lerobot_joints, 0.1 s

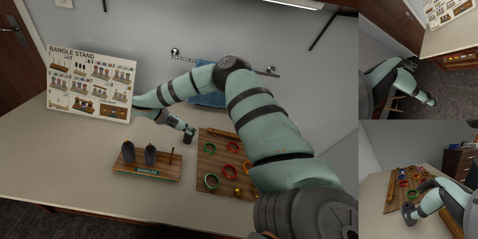R joints 112 55 -120 91 -134 145 0, 470 -369 122, 11 -76 -65, -99 -15 1, 61, tips 13 3 105, 18 76 105, 4 76 105. L joints -24 84 79 131 134 -112 69, 337 400 306, 0 0 -100, -100 0 0, 81, tips 13 10 103, 18 -89 104, 3 -90 105. Torso joints 161. Base. Head -37 31. Camera 189 -53 521, 55 -51 -66, -58 -80 14
{"right_j1.pos": 111.9, "right_j2.pos": 55.4, "right_j3.pos": -120.1, "right_j4.pos": 91.5, "right_j5.pos": -133.9, "right_j6.pos": 144.8, "right_j7.pos": -0.1, "right_grip.pos": 76, "right_thumb_x.pos": 12.6, "right_thumb_y.pos": 2.5, "right_thumb_z.pos": 104.6, "right_index_x.pos": 17.5, "right_index_y.pos": 76.0, "right_index_z.pos": 105.4, "right_middle_x.pos": 3.7, "right_middle_y.pos": 76.3, "right_middle_z.pos": 105.1, "left_j1.pos": -24.0, "left_j2.pos": 83.7, "left_j3.pos": 79.1, "left_j4.pos": 131.3, "left_j5.pos": 134.0, "left_j6.pos": -112.1, "left_j7.pos": 68.9, "left_grip.pos": 100, "left_thumb_x.pos": 12.8, "left_thumb_y.pos": 10.3, "left_thumb_z.pos": 103.3, "left_index_x.pos": 17.8, "left_index_y.pos": -89.1, "left_index_z.pos": 104.3, "left_middle_x.pos": 3.4, "left_middle_y.pos": -89.5, "left_middle_z.pos": 105.2, "t1.pos": 161.3, "forward.pos": 0.0, "left.pos": 0.0, "turn_left.pos": 0.0, "pan.pos": -36.8, "tilt.pos": 31.0}

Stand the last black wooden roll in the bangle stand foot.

{"right_j1.pos": 111.4, "right_j2.pos": 57.7, "right_j3.pos": -118.3, "right_j4.pos": 91.8, "right_j5.pos": -132.6, "right_j6.pos": 143.0, "right_j7.pos": -1.5, "right_grip.pos": 76, "right_thumb_x.pos": 12.5, "right_thumb_y.pos": 2.9, "right_thumb_z.pos": 104.6, "right_index_x.pos": 17.9, "right_index_y.pos": 76.9, "right_index_z.pos": 105.4, "right_middle_x.pos": 3.8, "right_middle_y.pos": 76.7, "right_middle_z.pos": 105.1, "left_j1.pos": -24.0, "left_j2.pos": 83.7, "left_j3.pos": 79.3, "left_j4.pos": 131.4, "left_j5.pos": 134.1, "left_j6.pos": -112.1, "left_j7.pos": 69.0, "left_grip.pos": 100, "left_thumb_x.pos": 12.8, "left_thumb_y.pos": 10.3, "left_thumb_z.pos": 103.3, "left_index_x.pos": 17.8, "left_index_y.pos": -89.1, "left_index_z.pos": 104.3, "left_middle_x.pos": 3.4, "left_middle_y.pos": -89.5, "left_middle_z.pos": 105.2, "t1.pos": 161.3, "forward.pos": 0.0, "left.pos": 0.1, "turn_left.pos": 0.0, "pan.pos": -36.7, "tilt.pos": 31.0}
